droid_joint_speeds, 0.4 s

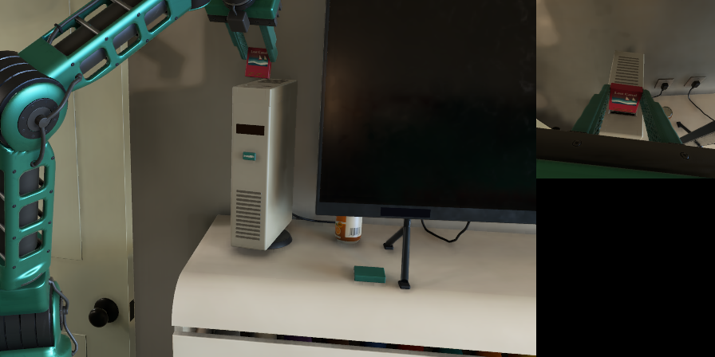R joints -57 -29 -53 78 -1 72 154, 711 -201 420, 70 36 -61, 42 -90 -4, 49. Camera -205 -1046 478, 73 64 -25, 67 -74 3

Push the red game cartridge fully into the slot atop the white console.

[-0.01, 0.00, -0.01, 0.00, 0.00, -0.01, 0.00, 0.69]
